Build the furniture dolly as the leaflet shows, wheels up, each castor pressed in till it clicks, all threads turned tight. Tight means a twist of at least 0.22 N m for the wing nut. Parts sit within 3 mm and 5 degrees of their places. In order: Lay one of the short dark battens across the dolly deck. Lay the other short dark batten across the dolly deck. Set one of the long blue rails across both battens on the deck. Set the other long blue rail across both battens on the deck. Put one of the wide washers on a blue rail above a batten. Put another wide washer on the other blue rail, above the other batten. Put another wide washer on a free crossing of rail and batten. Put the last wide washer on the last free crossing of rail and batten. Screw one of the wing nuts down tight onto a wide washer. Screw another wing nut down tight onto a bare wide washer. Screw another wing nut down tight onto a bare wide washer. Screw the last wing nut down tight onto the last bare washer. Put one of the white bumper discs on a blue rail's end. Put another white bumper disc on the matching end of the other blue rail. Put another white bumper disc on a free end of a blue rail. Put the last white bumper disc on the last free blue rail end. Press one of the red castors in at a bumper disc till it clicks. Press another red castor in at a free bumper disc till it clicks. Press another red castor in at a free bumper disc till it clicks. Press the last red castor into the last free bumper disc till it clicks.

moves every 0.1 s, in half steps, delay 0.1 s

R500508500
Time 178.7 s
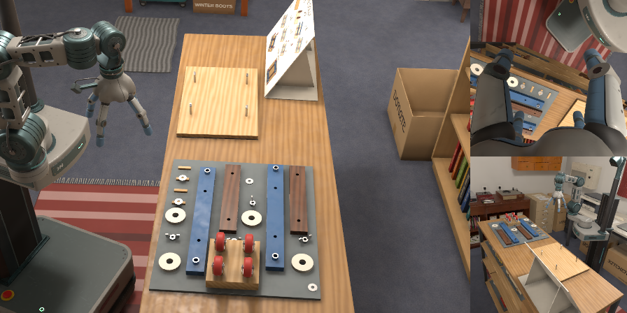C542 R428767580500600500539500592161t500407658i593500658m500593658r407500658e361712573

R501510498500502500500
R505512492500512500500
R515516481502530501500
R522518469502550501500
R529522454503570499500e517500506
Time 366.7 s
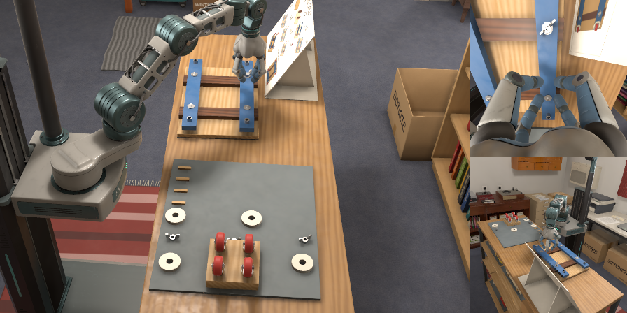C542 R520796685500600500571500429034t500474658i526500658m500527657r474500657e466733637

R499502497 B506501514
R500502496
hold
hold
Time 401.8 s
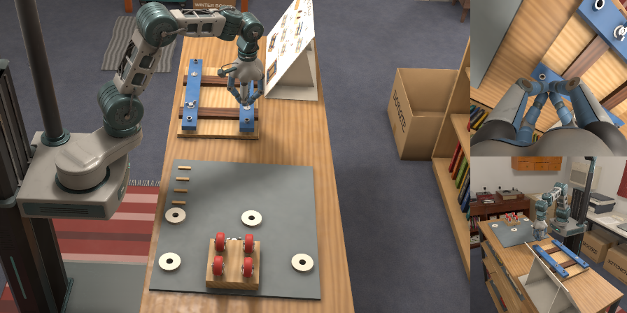C542 R519795654499600499505501600007t500489658i513500657m500514657r486500658e458717622

R507496549500476500500
R502498523500490500500
Ri497499498m499496498
R501502498503500499500i497499498m499496498
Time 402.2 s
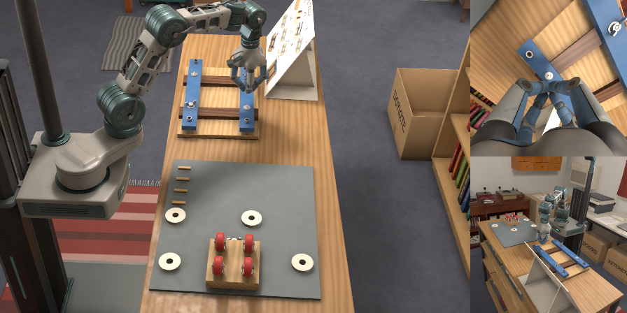C542 R520794663499600499490501599007t500489658i513500657m500514657r486500658e460720625

Ri497499498m499497498r507499497
Ri497499499m499497499r507499497
Ri497499499m499497499r507499497
Ri497499499m499496499r507499497
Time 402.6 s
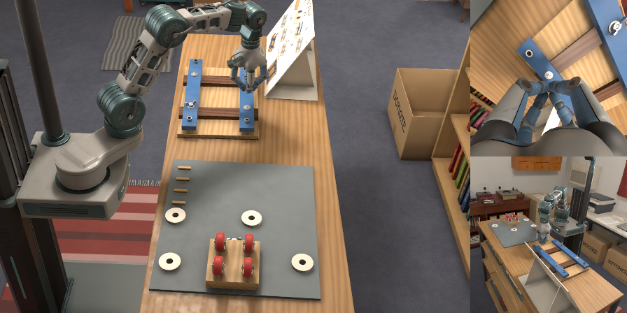C542 R520794663499600500490500599007t500489658i513500657m500514657r486500658e460719625

Ri497499499m499496498r507499497
Ri497499499m499496498r507499497
Ri497499498m499496498r507499497
Ri497499498m499497498r507499497
Ri497499498m499497498r507499497
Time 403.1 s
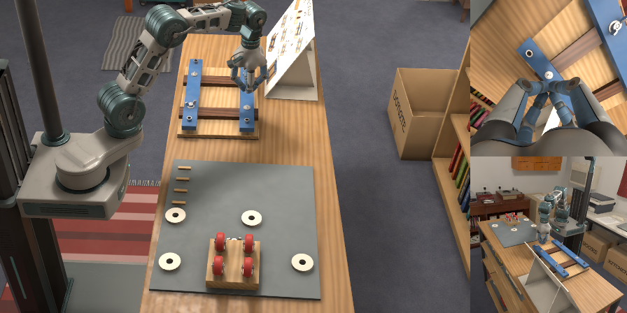C542 R520794663499600500490500599006t500489658i513500657m500514657r486500658e460719625

R498504499i497499499m499497499r507499497
R498520499i497499499m499497499r507499497
R499538497i497499499m499496499r507499497
R499556497i497499499m499496498r507499497
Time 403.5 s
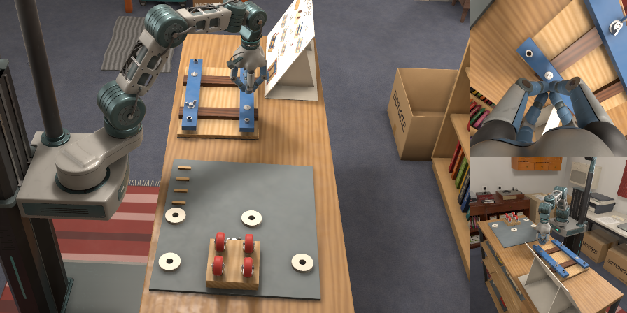C542 R520797663499600500490500599007t500489658i513500657m500514657r486500658e460720625

R498562499i497499499m499496498r507499497
R498548499i497499498m499497498r507499496
R500528500i497499498m499497498r507499496
R500516500i497499498m499497498r507499496
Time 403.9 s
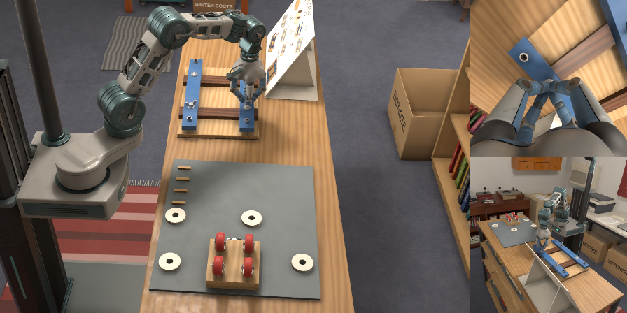C542 R520807663499600500490500599007t500489658i513500657m500514657r486500658e462721626

R500514500i497499499m499497499r507499497
R500508500500510500500i497499499m499497499r507499497
R498504499500526500500i497499499m499497499r507499497
R498504499500550500500i497499499m498497499r507499497
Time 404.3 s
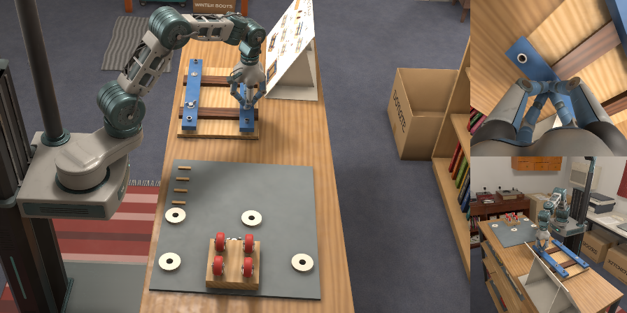C542 R520809663500600500495500600006t500489657i513500657m500514657r485500658e462722627

R497504501500572500500i497499499m498497499r507499497
R499506502500588500500i497499499m498497499r507499497e488504511
R499506502500598500500i497499498m498497498r507499496
R499506502500604500500i497499498m498497498r507499496
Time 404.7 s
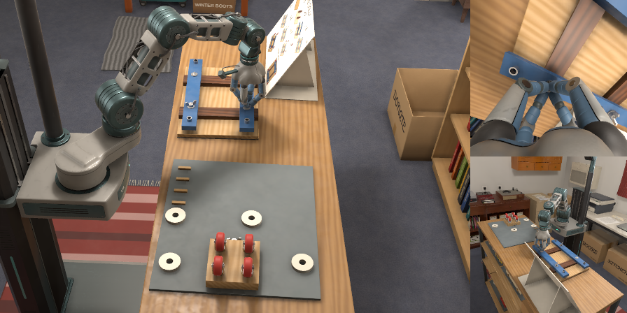C542 R520809663500600501547499588006t500489657i513500657m500514657r485500658e460722628

R499506502500604500500i498499499m498497499r507499497
R499504502500596500500i497499499m498498499r507499497
R499504502500584500500i497499499m498498499r507499497
R499506502500562500500i497499499m498497499r507499497
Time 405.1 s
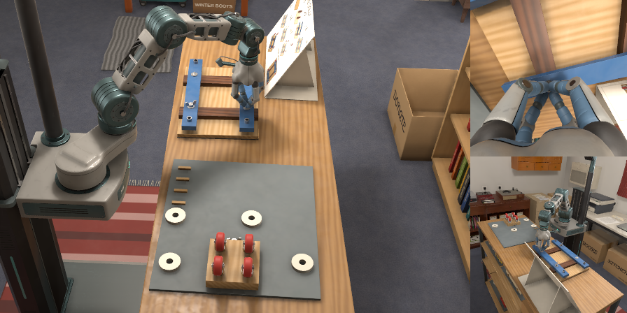C542 R520809663500600500594499535006t500489657i513500657m500514657r485500657e459723630

R500506500500538500500i497499499m498497499r507499497
R500506500500518500500i498499499m498497499r507499497
Ri498499499m498497499r507499497
R500504500500502500500i498499499m498498499r507499497
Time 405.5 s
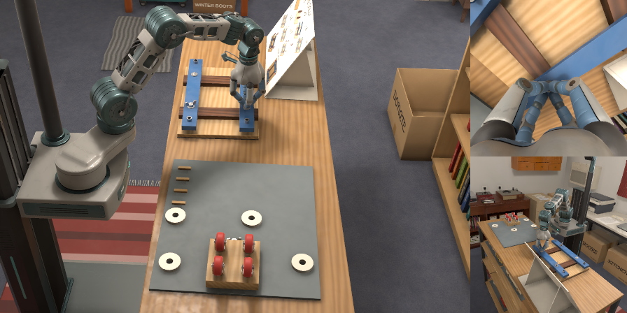C542 R520809663501600500599499511006t500489657i513500657m500514657r485500657e459723630

Ri498499499m498498499r507499497
Rt500503499i498499499m499498499r505499498
Rt500501500i499500500m500499500r502500500
R500502500t500499500i501500500m500501500r499500500
Rt500497500i503500500m500503500r497500500
Rt500495500i506500500m500505500r495500500
Rt500481499i518500500m500518500r483500499
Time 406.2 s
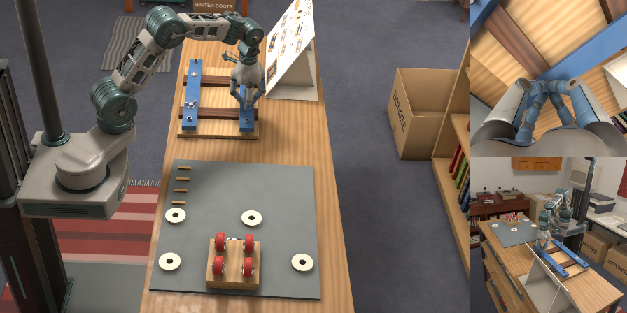C542 R520809663501600500599499511010t500486658i515500657m500516657r483500658e459723630

Rt500483499m500517500r483500499
R500502500t500490499i510500500m500509500r491500499
Rt500498500r499500500
hold
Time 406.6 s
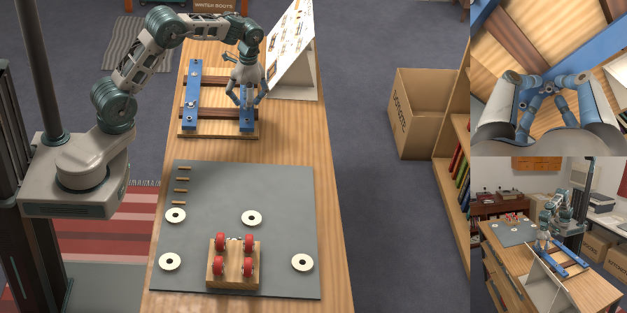C542 R520809663501600500599499511041t500470657i530500657m500530657r469500657e459723630

hold
hold
R502502501499500502500t500493500i506500500m500507500r494500500
R502502504t500491500i509500500m500509500r491500500
R502502508
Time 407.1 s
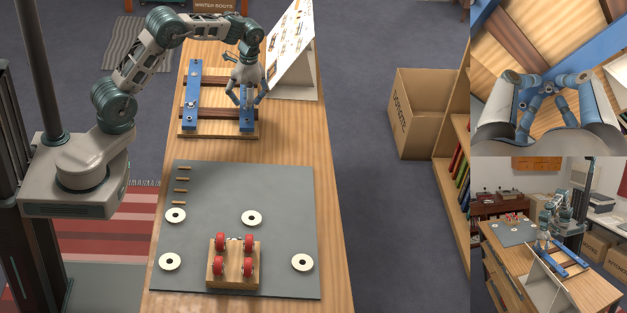C542 R520809664500600500599500511051t500465657i534500657m500535657r466500657e460724630

R498502511i504500500r496500500
R497502512m500501500
R499500513
R499500509
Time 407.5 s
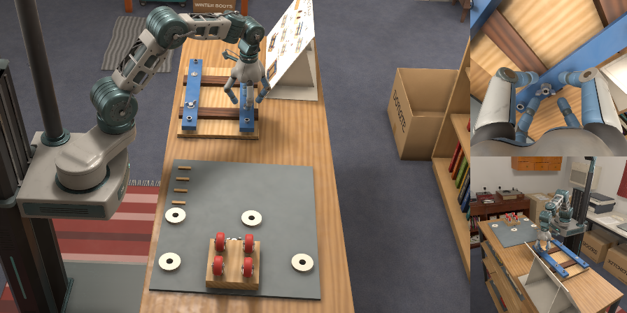C542 R520809666500600500599500511058t500461657i538500657m500538657r462500657e460724632

R496502507
R475502513500494500500
R457502522500488500500
R459502535500484500500
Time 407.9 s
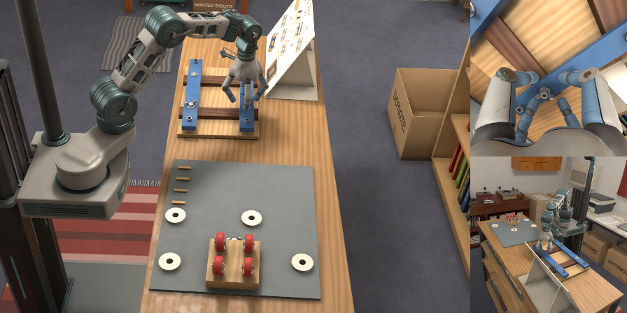C542 R515809669500600500599500515058t500461657i538500657m500538657r460500658e457723633

R476502544500484500500
R504504543500484500500
R529504533502484501500r504500499
R545502512502484501500r505500499
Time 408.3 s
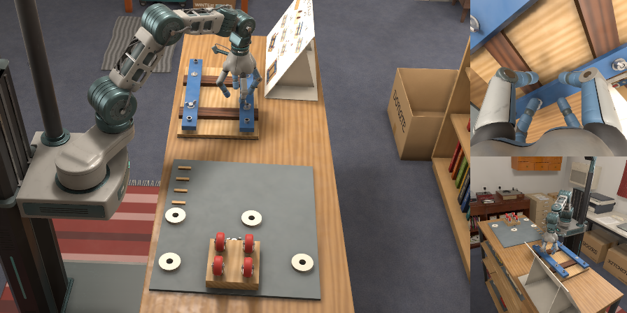C542 R514809677500600499596500527058t500461657i538500657m500538657r459500658e458726637

R551502490500484500500r505500499
R539504468500484500500
R522504455502484501500e505494477
R493502451503484499500r497500501
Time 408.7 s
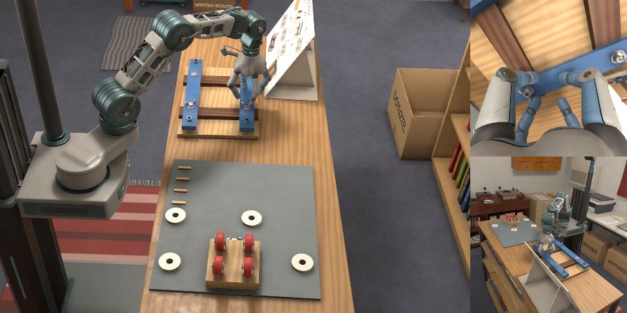C542 R522809673499600500593501538058t500461657i538500657m500538657r467500656e464729635

R468502458500484500500r495500501
R448502474498486499500r494500501
R440502493500486500500r493500501
R446502518499484502500r496500501
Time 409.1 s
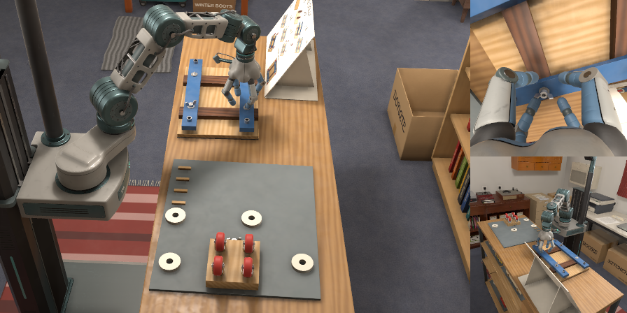C542 R513809667500600500588500548058t500461657i538500657m500538657r460500657e455721631

R461502535499484502500
R489504543500484500500
R515504540500486500500r504500500
R538504526500486500500r506500499
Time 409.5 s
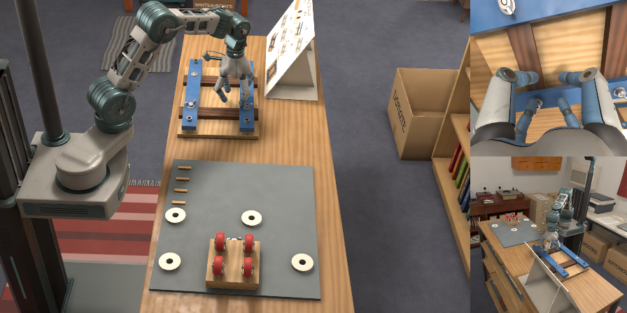C542 R510809674500600500582501558058t500461657i538500657m500538657r456500658e455723635

R550502511500484500500r507500499
R549502486500484500500r504500499
R537504464502484501500
R510504452503484499500r497500501
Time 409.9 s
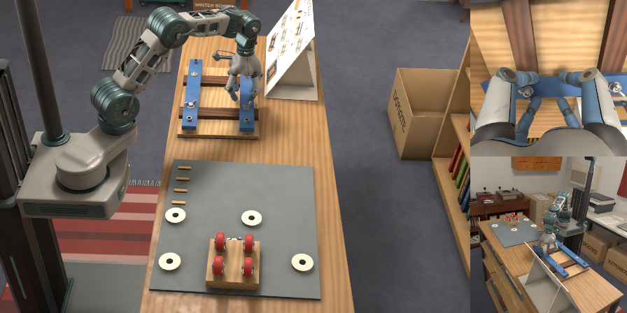C542 R519809673499600499574501567058t500461657i538500657m500538657r467500656e461727634

R484504447501484498500
R460502458500484500500r494500502
R446502473499486502500r494500501
R446502496499486502500r496500501
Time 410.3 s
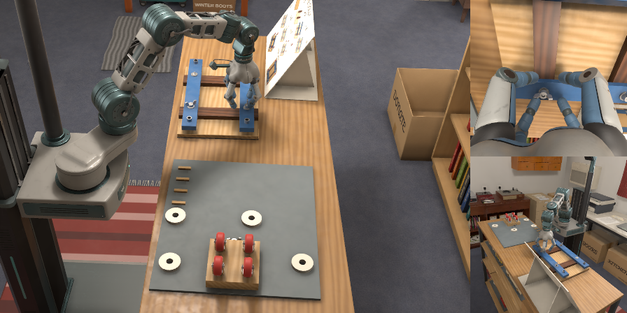C542 R512809664500600500566500575058t500461657i538500657m500538657r460500658e455720629

R453502518500486500500
R476502537500484500500r502500499
R500502545499484502500r505500499
R526504538499484502500r506500498
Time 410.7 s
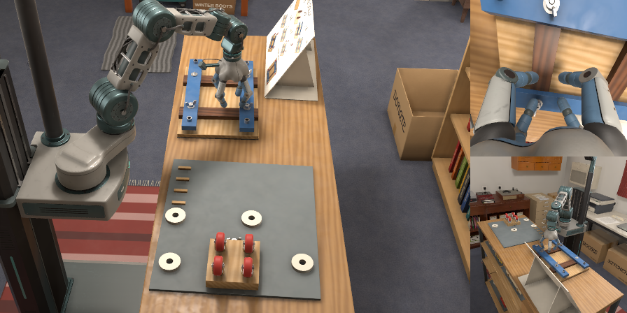C542 R507809670499600500557501582058t500461657i538500657m500538657r456500658e453719631

R543504525500484500500r507500498
R550502503501484498500
R545502479501484498500r500500501
R525504457502484501500r497500501
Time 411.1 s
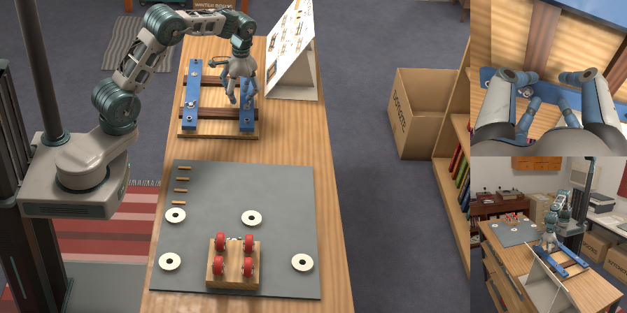C542 R515809672500600499546501589058t500461657i538500657m500538657r467500656e459724633

R504504446502486501500r495500502e491482473
R478504446500486500500r493500502
R457502456500486500500r493500502
R448502477500484500500r496500501
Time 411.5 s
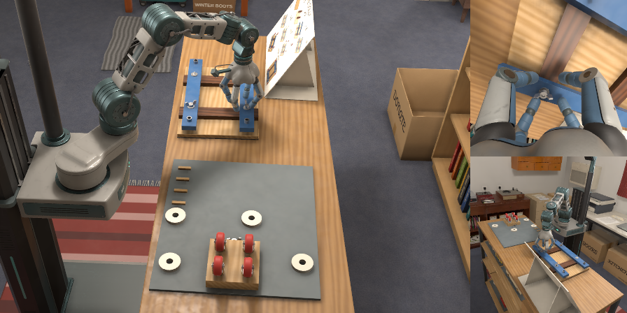C542 R512810662500600500536500593058t500461657i538500657m500538657r459500658e455719627

R450502501500484500500
R463502528497484501500r503500500
R485502542497484501500r505500499
R511504545499484502500r506500499
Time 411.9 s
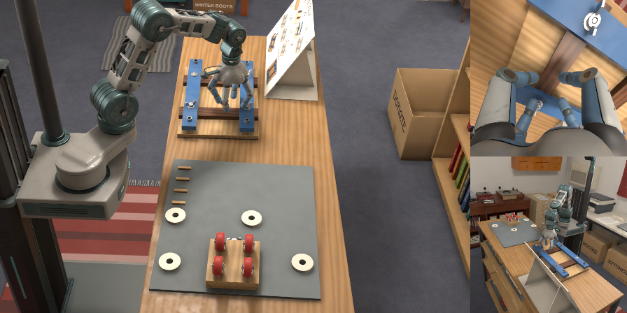C542 R505810665500600499525501597058t500461657i538500657m500538657r456500659e451717629

R531504541502484501500r507500498
R544504524503484499500r505500499
R550504496501484498500
R537502469500484500500
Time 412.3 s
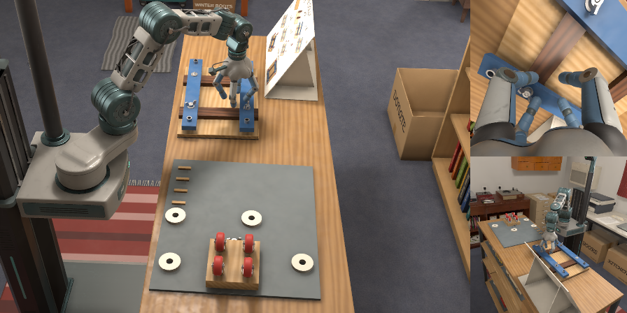C542 R513810670500600499514501599058t500461657i538500657m500538657r467500656e457721631

R522504455500486500500r496500501
R525508464500492500500r494500501
R535512479500498500500r493500501
R525512495r495500501
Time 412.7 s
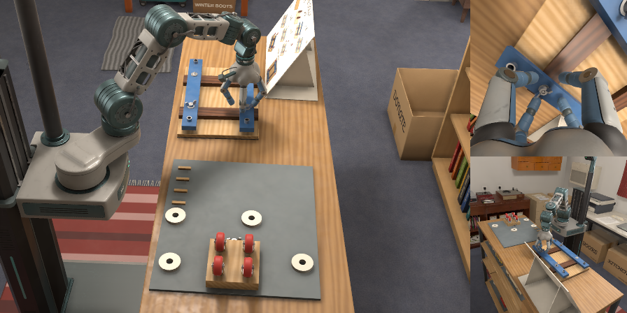C542 R519811663499600499507501600058t500461657i538500657m500538657r462500657e461722628

R509506501r498500500
Rr501500500
Rr501500500
hold
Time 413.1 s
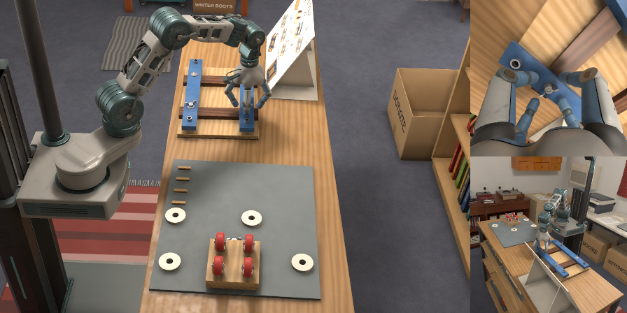C542 R520811663500600499507501600058t500461657i538500657m500538657r461500657e462723628

hold
R498502499
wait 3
R500502500500490500500t500504500i495500500m500495500r505500500
R500502500500476500500
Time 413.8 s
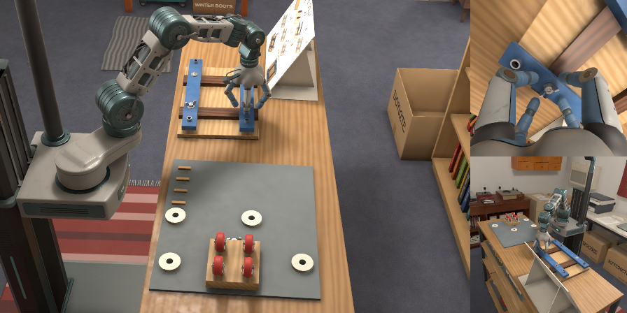C542 R520811663500600499506501600058t500461657i538500657m500538657r461500657e462723628

R500502500502460501500t500504500i495500500m500495500r505500500
R498504499502448501500t500504500i495500500m500495500r505500500
R499504497500454500500t500504500i495500500m500495500r505500500
R498502499501470498500t500504500i495500500m500495500r505500500
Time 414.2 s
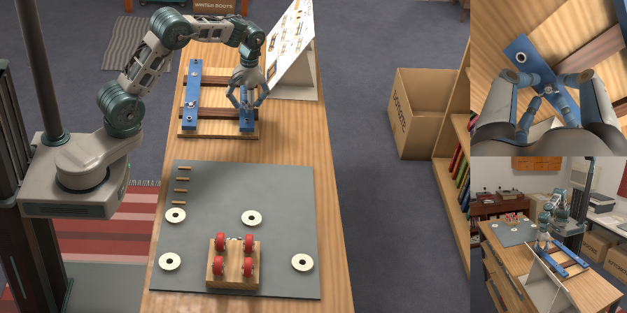C542 R520812663499600500476500597046t500467657i532500657m500532657r468500657e463722627

R500502500501486498500t500504500i495500500m500495500r505500500
Rt500504500i495500500m500495500r505500500
Rt500504500i495500500m500495500r505500500
R500502500500500500500t500504500i495500500m500495500r505500500
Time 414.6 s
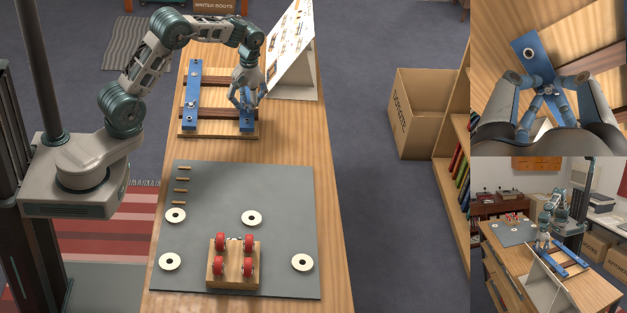C542 R520812663500600500466500594035t500472657i526500657m500526657r474500657e463722627

Rt500504500i495500500m500495500r505500500
Rt500504500i495500500m500495500r505500500
Rt500504500i495500500m500495500r505500500
R500502500500502500500t500504500i495500500m500495500r505500500
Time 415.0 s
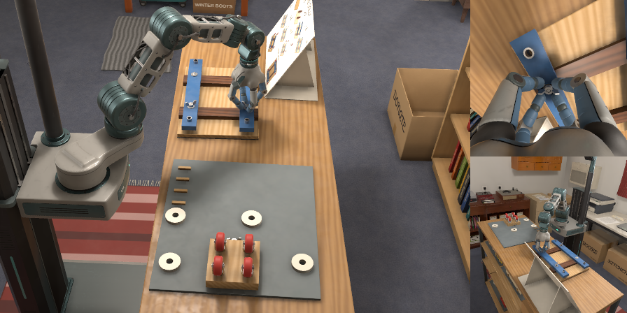C542 R520812663500600500466500594024t500477657i520500657m500520657r480500657e463722627

R500502500500510500500t500504500i495500500m500495500r505500500
R500502500500524500500t500504500i495500500m500495500r505500500
R498502499500548500500t500504500i499500500m500500499r500500499
R499502497500570500500t500504500i500500499m500501499r500500499e490502508
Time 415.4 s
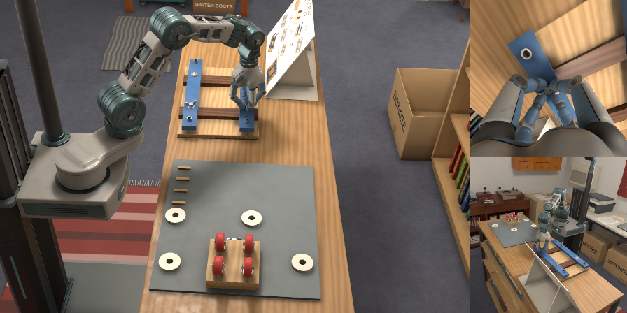C542 R520812663500600500478500598015t500482657i516500658m500516658r483500658e463722627

R501502498499586502500t500505500
R500502500499596502500t500500499i497500499m500498499r503500499
R500502500500602500500t500503498i491500497m500492497r509500497
R500502500500602500500t500507496i485500493m500486494r514500493
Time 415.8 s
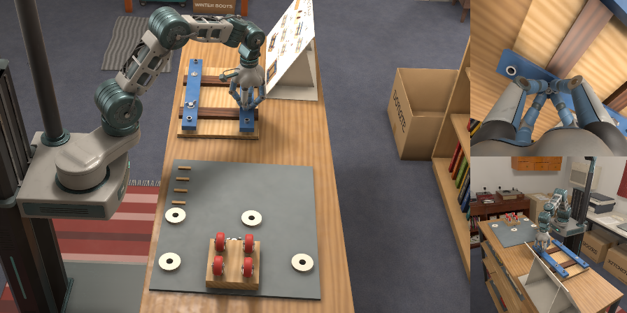C542 R520812663499600500542500591014t500484657i516500658m500517657r482500658e461723629

R499502497500602500500t500509495i483500491m500485492r516500491
R499502497500602500500m500487493
R499502497500602500500m500487493
R499502497500602500500r515500492
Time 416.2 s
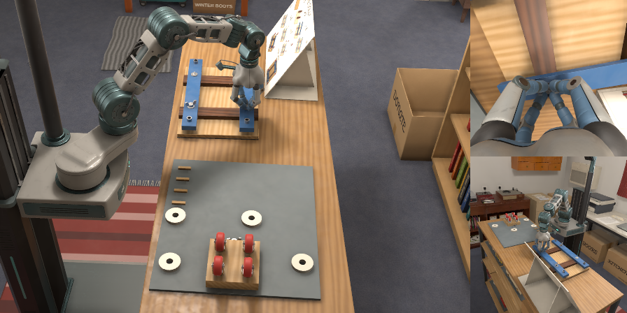C542 R520812663500600500593500538010t500486656i515500658m500515656r484500657e460724630

R499502497500602500500t500507497e490506508
R498502499500602500500
R498502499500594500500
R498502499499582502500
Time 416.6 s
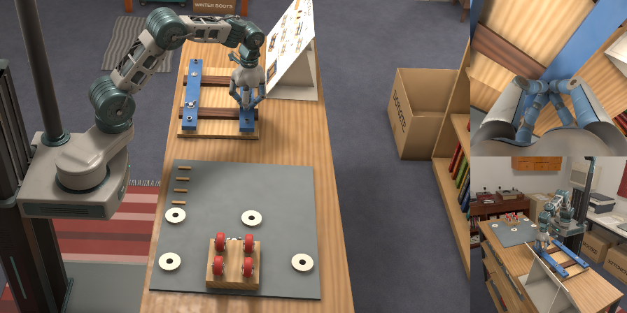C542 R520812663500600501594500466010t500486656i515500658m500515656r483500657e459725631

R499502497499562502500
R499502497500540500500t500506497i485500492m500489495r515500493
R498502499500522500500t500502499i491500495m500495498r508500496
hold
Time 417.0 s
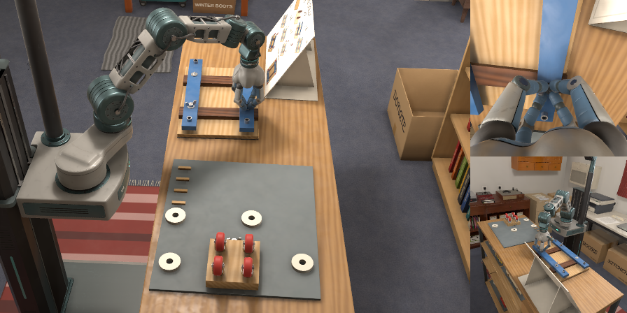C542 R520812663500600501576500435010t500486656i516500658m500515656r483500658e459725631

R498502499
Ri490499496m500495498
Ri490499496r509499496
Ri490499496r509499496
Ri490499495r509499496
hold
Rt500502499i492499496m500496498r507499497
Rt500501500i497500499m500499499r502500499
Rt500499500i501500500m500501500r499500500
Rt500497500i503500500m500503500r497500500
Rt500495500i505500500m500505500r494500500
Rt500490500i511500499m500511500r490500499
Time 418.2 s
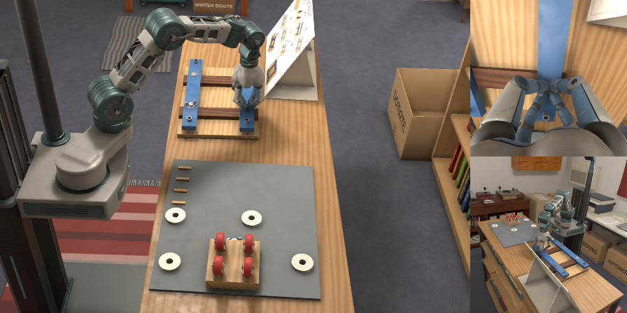C542 R520812663500600500575501434015t500483656i518500658m500517657r481500658e459725631

Ri512500499m500508500r490500499
Rt500495500i510500499
Rt500498501i502500500r499500500
Ri498500501m500501501r502500501
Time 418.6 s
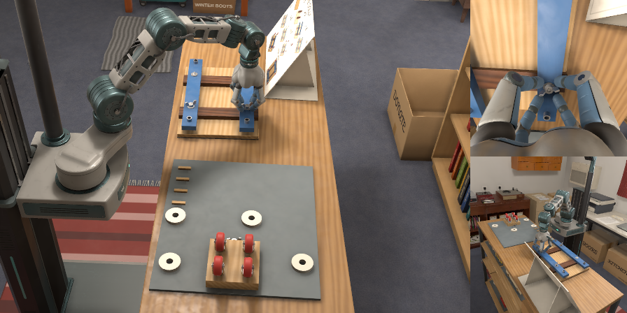C542 R520812663499600500574501432033t500474657i530500657m500526657r471500657e459726631

hold
Rr502500500
hold
R500498500t500494500i505500500m500506500r495500500
R500486500t500482500i517500500m500518500r482500500
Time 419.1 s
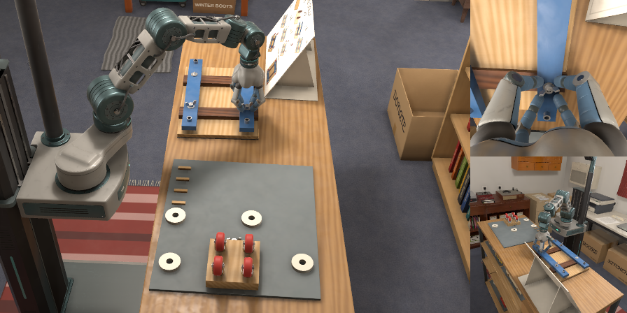C542 R520812663499600500574501432035t500473658i527500658m500527658r473500657e459725631

R499472497t500472500i528500500m500528500r471500500
R495460482t500466500i535500500m500535500r464500500
R491458461500498500500t500469499i533500499m500532499r467500499
R484476421500494500500i522500499m500522499
